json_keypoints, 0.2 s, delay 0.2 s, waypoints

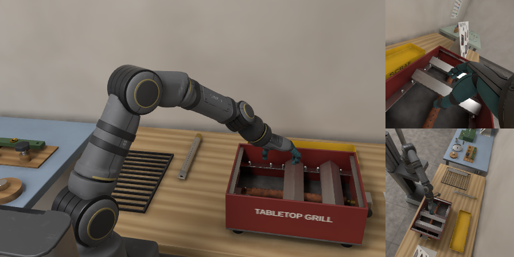R 494 -359 1001, 41 1 -91, 0 -100 -1, 67, tips 13 0 105, 20 79 105, 5 79 105. Base. Camera -502 -377 1621, 85 23 -47, 23 -97 -4
{"arm": {"points": [445.2, -359.7, 1110.1, 494.3, -315.2, 1001.0, 494.6, -402.3, 1000.4], "thumb": [12.6, -0.5, 104.8], "index": [19.9, 79.2, 105.5], "middle": [5.4, 79.3, 105.4]}, "base": [0.0, 0.0, 0.000]}

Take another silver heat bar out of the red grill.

{"arm": {"points": [435.8, -404.1, 1059.6, 486.5, -360.6, 950.8, 486.9, -447.8, 951.0], "index": [19.9, 79.4, 105.4], "middle": [5.4, 79.4, 105.4]}, "base": [0.7, 0.7, 0.000]}
